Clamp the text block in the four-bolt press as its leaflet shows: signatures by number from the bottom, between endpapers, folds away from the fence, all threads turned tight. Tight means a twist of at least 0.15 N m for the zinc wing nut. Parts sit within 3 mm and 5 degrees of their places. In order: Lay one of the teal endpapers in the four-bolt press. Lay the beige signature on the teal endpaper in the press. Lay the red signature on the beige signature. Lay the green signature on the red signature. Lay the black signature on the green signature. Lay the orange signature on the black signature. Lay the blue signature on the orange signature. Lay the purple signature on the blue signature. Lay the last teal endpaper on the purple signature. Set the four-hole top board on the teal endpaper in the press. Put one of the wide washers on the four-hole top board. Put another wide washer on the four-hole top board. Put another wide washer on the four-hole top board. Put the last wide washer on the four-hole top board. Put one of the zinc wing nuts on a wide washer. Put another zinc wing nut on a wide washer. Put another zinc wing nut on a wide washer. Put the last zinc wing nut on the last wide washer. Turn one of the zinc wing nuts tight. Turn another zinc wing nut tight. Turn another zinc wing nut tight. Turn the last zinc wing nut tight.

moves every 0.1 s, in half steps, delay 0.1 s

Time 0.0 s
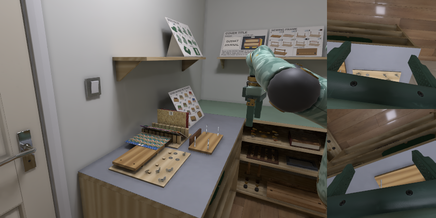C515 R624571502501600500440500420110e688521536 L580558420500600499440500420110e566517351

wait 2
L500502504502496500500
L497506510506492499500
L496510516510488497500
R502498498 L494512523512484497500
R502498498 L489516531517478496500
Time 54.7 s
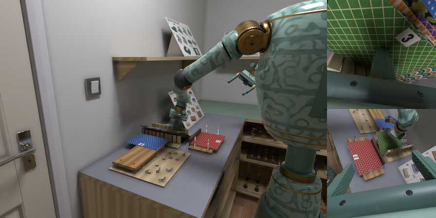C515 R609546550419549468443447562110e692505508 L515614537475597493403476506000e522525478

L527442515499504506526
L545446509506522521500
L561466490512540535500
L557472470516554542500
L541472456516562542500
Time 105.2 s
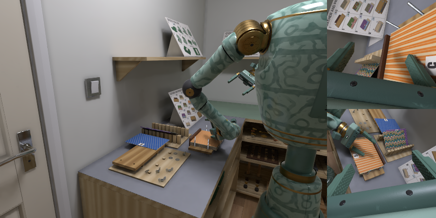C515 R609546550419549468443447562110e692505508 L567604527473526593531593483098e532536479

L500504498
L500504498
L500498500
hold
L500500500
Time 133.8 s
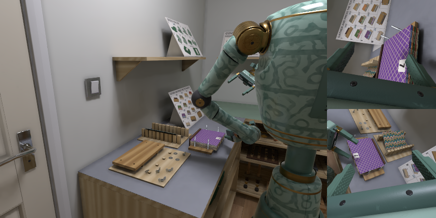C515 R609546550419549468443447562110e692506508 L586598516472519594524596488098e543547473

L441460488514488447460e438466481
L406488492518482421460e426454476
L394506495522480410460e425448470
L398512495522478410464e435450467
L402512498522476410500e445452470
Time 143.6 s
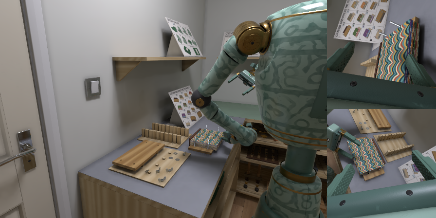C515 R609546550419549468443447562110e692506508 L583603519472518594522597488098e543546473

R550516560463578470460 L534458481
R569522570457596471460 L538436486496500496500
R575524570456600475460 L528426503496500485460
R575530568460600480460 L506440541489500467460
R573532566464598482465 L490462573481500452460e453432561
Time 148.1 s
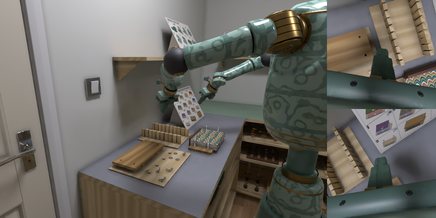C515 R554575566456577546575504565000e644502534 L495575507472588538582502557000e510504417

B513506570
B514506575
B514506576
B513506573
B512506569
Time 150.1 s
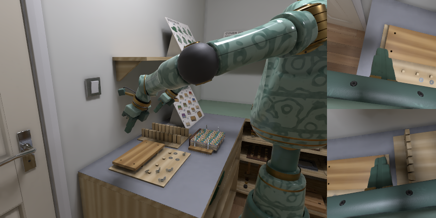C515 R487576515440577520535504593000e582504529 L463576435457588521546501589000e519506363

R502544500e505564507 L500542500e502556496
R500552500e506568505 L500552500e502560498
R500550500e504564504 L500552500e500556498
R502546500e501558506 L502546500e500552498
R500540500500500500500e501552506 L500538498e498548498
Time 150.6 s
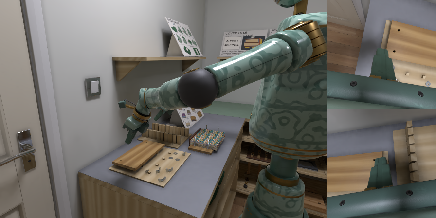C515 R487589515440577520536504593000e583521531 L463589435458588520546501589000e519521363

R500540500e499552506 L500540498e498548498
R502540500e501552508 L502540500e498548498
R502538500e501550508 L502538500e498546498
R500534500e501548508 L500534500e498544498
R500530500e501548510 L500530500e496544496
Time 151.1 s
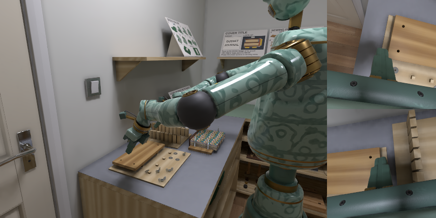C515 R487600515440578520535504593000e583534533 L463600435457588520546502589000e519533362

R500518500e501540512 L502518500e496536496
Re503522506 L502504500e500520496
hold
hold
hold
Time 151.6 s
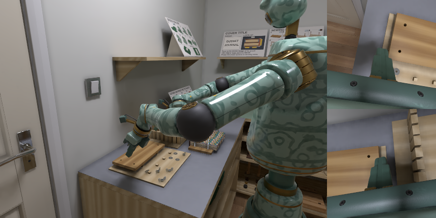C515 R487602515440577520535504593000e583540534 L463602435457588521546501589000e519538361

hold
R506534501502508496500e490504483 L480522514500500498500
R512564499503516492500e480508464 L461544526498500496500
R504570500503516492500e477508451 L454554531499500494500
R496562504501512494500e475508447 L454552531499500494500
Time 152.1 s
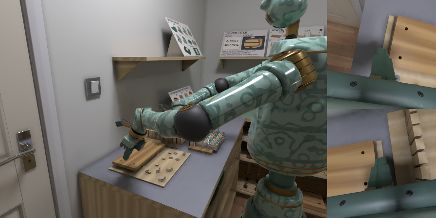C515 R488611515444579525542501591000e582541531 L457608439460589520546501589000e517541367

R487548505500508498500e480510444 L461548528
R481536504e482514440 L469544525
R480524498e486514442 L478540522500500500500
R485514492e491514453 L486536519
R492506495e495508473 L492528515
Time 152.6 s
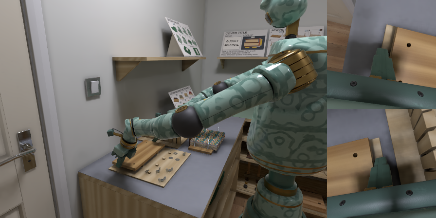C515 R484622515447580528547500588000e576544515 L449621445463591519546500589000e517546384

Re499502492 L499518514
R500498500 L501508510
hold
hold
hold
hold
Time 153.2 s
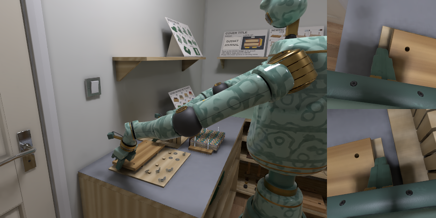C515 R483622515447580528546500589000e576545512 L448624448462591519546500589000e518548391

L502498500
R499500494 L504498504
R495500489 L507500509
R493500487 L509500513
R494500481500498500500 L510500517
R492500477 L512500521
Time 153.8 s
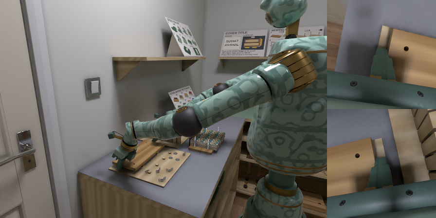C515 R483622515447580529547499588000e575545508 L449624448462591518545501589000e518548391

R493496475 L514496524
R493482475 L514482524
R493464473 L513464526
R493452473 L515452526
R497450472 L520450524
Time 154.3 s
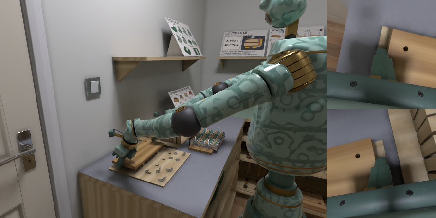C515 R482619515448580530548498588000e575543511 L449621448461591516545503589000e517546389

R504454466 L526454521
R510458463 L533458515
R519462458 L543462511
R527466455 L552466507
R533468451 L560470502506502497500
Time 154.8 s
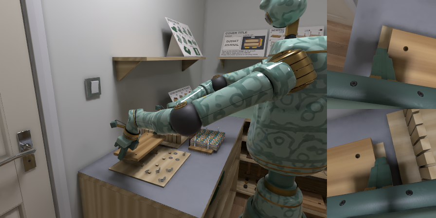C515 R486609513448580531548497588000e575535522 L452611446461591516544503590000e516543380

R535470451494494501500 L560472502
R523480458 L545482511
R505488468494494501500 L526492519
R495494473
hold
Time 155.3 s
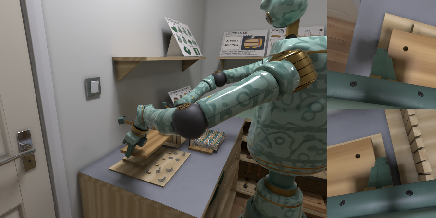C515 R494604509448580530548498588000e577530529 L461606441461591515543504590000e516541371

hold
hold
L515494526 B499499500
B497495500
B494489500
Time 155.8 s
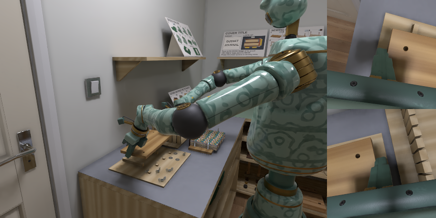C515 R494604509448580530548498588000e577530529 L461606441461591515543503590000e517541371

B490484500
B486478500
B483473500
B481468500
B478464499
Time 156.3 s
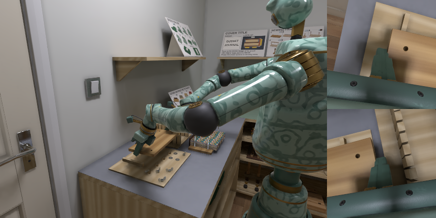C515 R504604514448580530548497588000e587530535 L470606447461591516543503590000e526541377

B476461499
B474457499
B472454499
B471453500
B470452500
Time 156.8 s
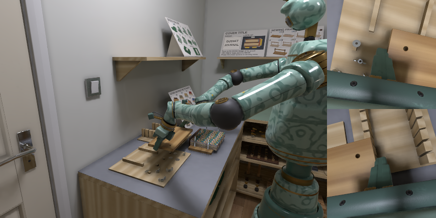C515 R529604529448580530548498588000e614530551 L495606462461591516544503590000e553541393

B470452499
B470452499
B471453499
B472454499
B474457500
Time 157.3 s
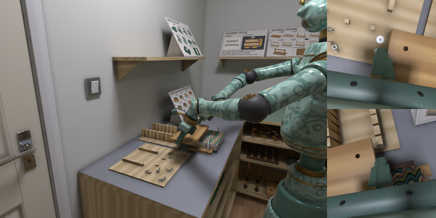C515 R553604543448580531548498588000e636530563 L519606476461591516544503590000e574541405

B475460500
B477464499
B480467499
B483471500
B486477500
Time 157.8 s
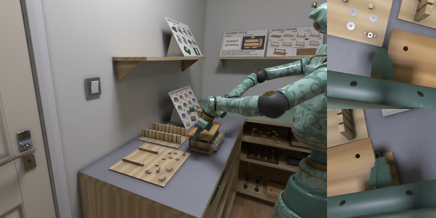C515 R574604555448580531548498588000e657530575 L540606488461591516544503590000e596541417

B489483500
B493488500
B496494500
hold
hold
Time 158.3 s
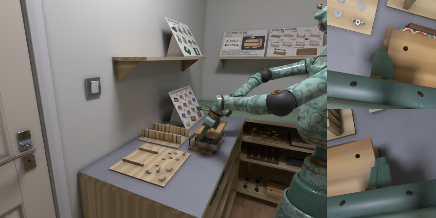C515 R583604560448580531548498588000e666530580 L549606493461591516544504590000e604541422

hold
hold
hold
R503496470 L522496520
R516498461496496504500 L533500514506506497500
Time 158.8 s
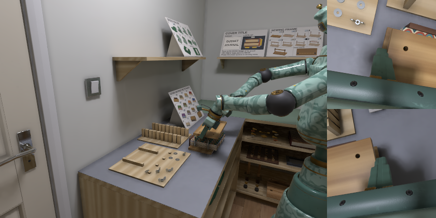C515 R583604560448580531548498588000e666530580 L549606493461591516544503590000e604541422

R525500456496498504500 L539504508506508497500
R527500455496498504500 L541504508506508497500
R520500460 L535502512
L524498517506506497500
L518496522
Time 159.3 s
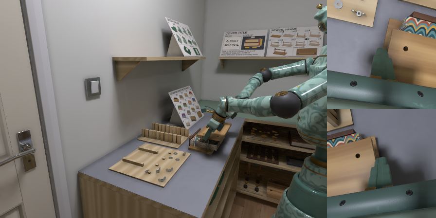C515 R590606556449580532550498587000e667530582 L554607490461591517546503589000e606541417

L516496524
hold
hold
R490494479 L511496525
R478494484496496502500 L499496532
R465494490 L486494539
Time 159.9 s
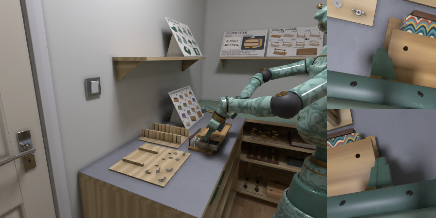C515 R589606556449580532550497587000e667530581 L553608490461591517547503588000e605541418

R458494494 L479494544
R460494496494496503500 L479494544
R460494494 L479494544
R463496492496496504500 L483494543
R473498485 L496500536
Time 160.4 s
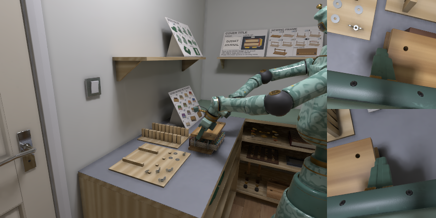C515 R579606561450580532551498586000e665532577 L544608495462591517547503588000e603541427

R486502476 L507502529
R493504473 L515504526
R495504475 L517504526
R493502475 L515506526
R493502475 L515504526
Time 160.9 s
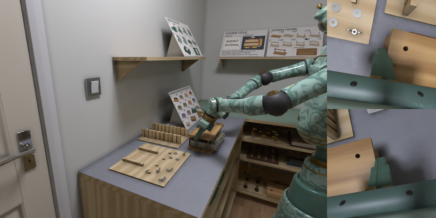C515 R579608561449580532551498586000e665534575 L543610496462591517547503588000e604542428

R493502473 L516504524
R493502473 L515502526
L515500526
R493496475
hold
hold
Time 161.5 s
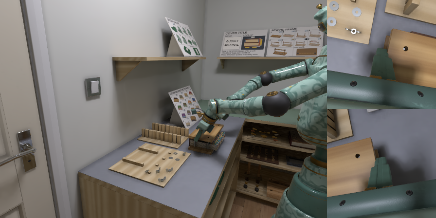C515 R579610561449580532551498586000e665535574 L543611496462591517547503588000e604543429

R493496473 L515498526
R493506473 L515508526
R493516473 L515516526
R493518473 L515520526
R493516475 L515518528
R493512475 L517512528
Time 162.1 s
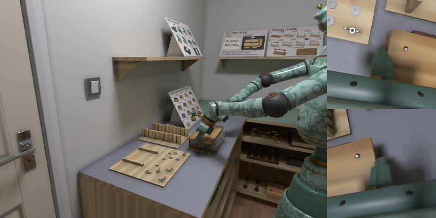C515 R579613561449580532551498586000e665537573 L543615496462591517547503588000e604544430

R493508473 L515508526
R493504473 L515506526
R493502473 L515504526
hold
hold
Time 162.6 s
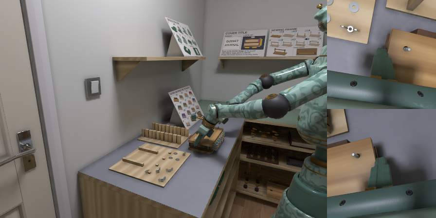C515 R579616561449580532551498586000e665539571 L543618496461591517547503588000e605546431

R499498486e499494508 L508502515
R504490496e500478522 L502496504
R506458503e495448532 L500470498
R503424506e496428538 L499440494
R499408510492498501500e504430543 L499416490502500500500
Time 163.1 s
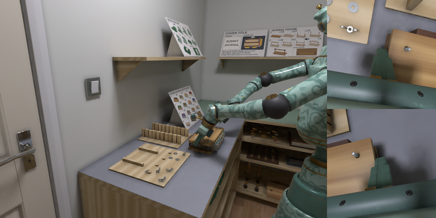C515 R579610562448580530549500587000e664530577 L542614495463591520548501588000e604543428

R491408511482498500500 L506416485502494498530
R472406513456490495500 L532446481505470492500
R458400516433482491500 L561486476506446485500
R465394530429472490500 L585516477506430477500
R482394538437466491500 L598526482507422471500
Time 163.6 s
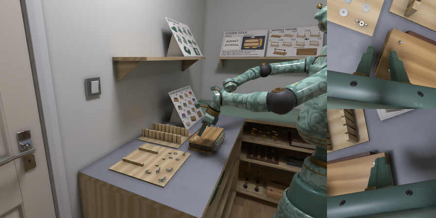C515 R574588565450587502544523587000e668521587 L549601491464592515529496596030e604539421

R493424525458472496500 L607518493506416462500
R497466506482486500500 L610500504504414458500
L578492506501440470500
L534494504
R502498500
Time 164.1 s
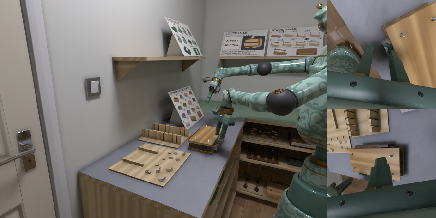C515 R571573570457584467530548582000e668519586 L574603490485599501460493591030e604539421

hold
L502500500
B501500500
B503502500
B506504499
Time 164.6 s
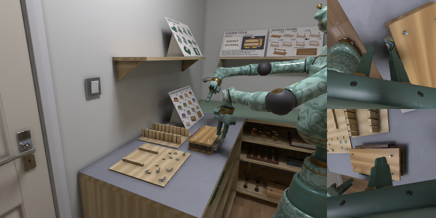C515 R571573570456584467530548582000e668519587 L574603491487599501458494591030e604539422

B508506499
B511507499
B513509498
B515511498
B517512498
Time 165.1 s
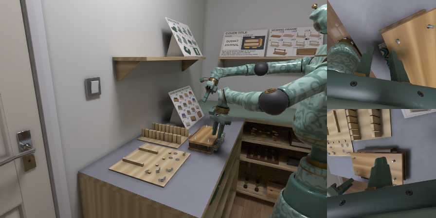C515 R565573570456584467530548582000e662519586 L568603491487599501459494591030e597539422

B519513498
B521514497
B523515497
B524516497
B524516497
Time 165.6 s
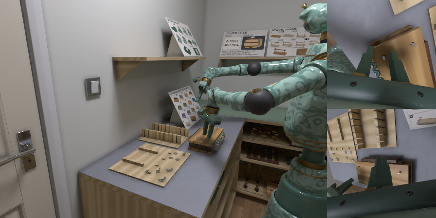C515 R551573570456584467531548582000e647519586 L553603491487599501460494591030e581539422

B524517497
B525517497
B525517497
B525517497
B525516497
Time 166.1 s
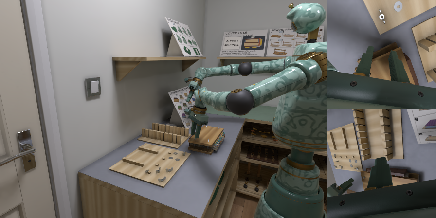C515 R536573571456584468532548581000e632519585 L537603491487599501461494592030e564539422

B523515498
B522515498
B521514497
B519513497
B517512498
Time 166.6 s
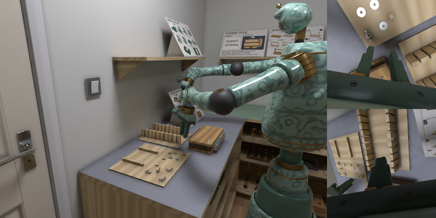C515 R523573571455584468533548581000e620519585 L523603492487599501461494592030e550539422

B515510498
B513509499
B511507499
B508506499
B505504499
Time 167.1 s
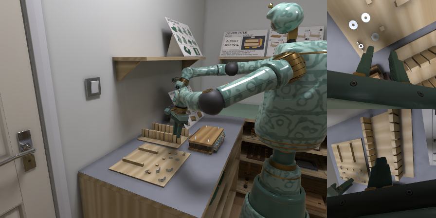C515 R516573572455584469533548581000e613519584 L515603492487599501462494592030e542539422

B503502500
hold
hold
hold
L502504498
L504526496500500496500
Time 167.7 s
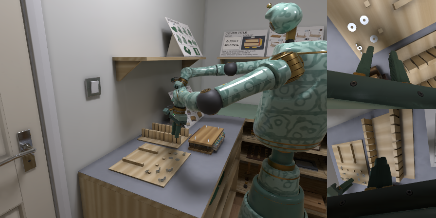C515 R514573571455584468533548581000e611519584 L514603492487599501462494592030e540540422

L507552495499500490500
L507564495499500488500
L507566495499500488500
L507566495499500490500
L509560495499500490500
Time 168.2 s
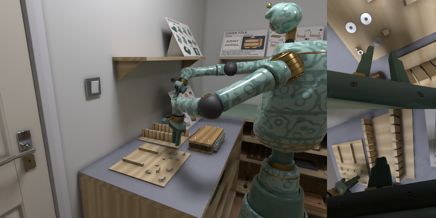C515 R514573571455584468533548581000e611519584 L516616491495600500461498592030e543545424

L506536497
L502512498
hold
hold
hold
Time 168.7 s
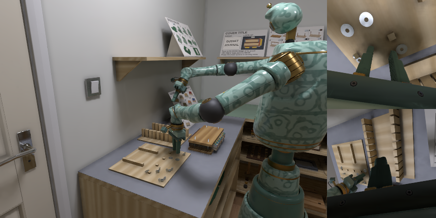C515 R514573571455584468533548581000e611519584 L517625490500600500461500592030e544549426

L493492513500484500500
L483486528500468500500
L478492540500450498500
L477500542500442498500
L485502527500460500500
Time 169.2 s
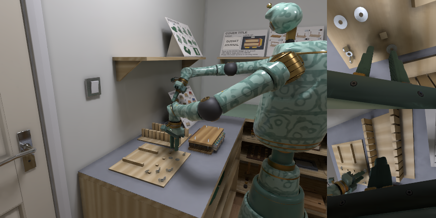C515 R514573571455584469533548581000e611519584 L513624496501600500437501578030e543549435

hold
hold
hold
hold
hold
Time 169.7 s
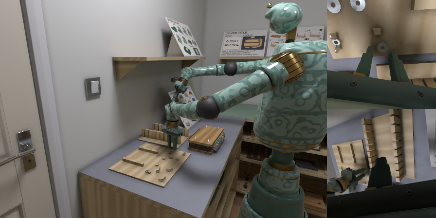C515 R514573571455584468533548581000e611519584 L512624498500600500429500570030e543549437

L500500500
L498504498
L498506498
L498506498
L498506498
L496506498
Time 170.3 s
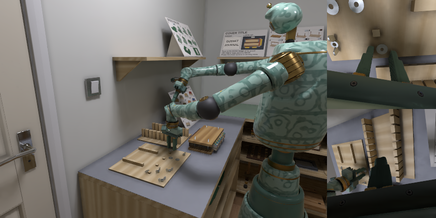C515 R514573571455584468533548581000e611519584 L511625498500600500429500570030e544549437

L498506498
L500506500502498500500
L500506500
L500506500500500502500
L502506500
